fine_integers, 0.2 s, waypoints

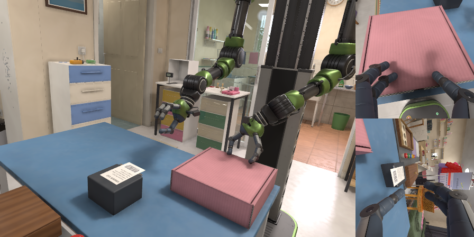R 650 -225 950, 97 0 -24, 24 0 97, 39, tips 0 -29 145, 12 28 147, -12 28 147. L 464 6 845, 62 -7 -78, -23 -97 -10, 78, tips 0 44 143, 12 -59 147, -12 -42 146. Base. Camera 1237 244 1188, -79 -54 -28, -58 81 8
65048,-22462,94987,13904,13880,10855,3928,0,-2881,14513,1151,2761,14677,-1151,2752,14668,46374,566,84506,-29250,3885,-10292,7752,0,4393,14343,1151,-5893,14651,-1151,-4245,14639,0,0,0

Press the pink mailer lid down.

65022,-22382,94959,13907,13884,10851,3966,0,-2906,14552,1151,2735,14674,-1151,2768,14652,46398,587,84197,-29238,3892,-10275,7334,0,3937,14698,1151,-5882,14652,-1151,-4281,14640,13,45,3
